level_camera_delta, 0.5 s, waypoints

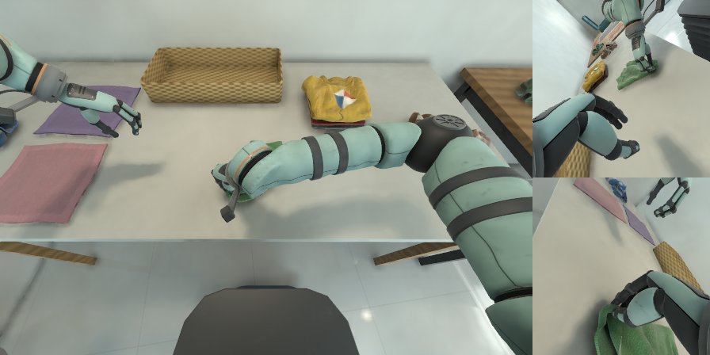R -93 435 225, 0 100 0, -74 0 67, 0, tips 10 36 103, 18 46 105, 2 48 105. L -323 324 316, 0 100 1, -96 0 -27, 31, tips 13 -18 105, 18 -61 105, 3 -61 106. Base. Head 0 45. Camera 467, 0 86 51, 100 0 0

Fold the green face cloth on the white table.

R500496500500500500519t504487502i499509501m501507500 L500500500500500500499t500501499i500500500m500500500 B500500500 E501500
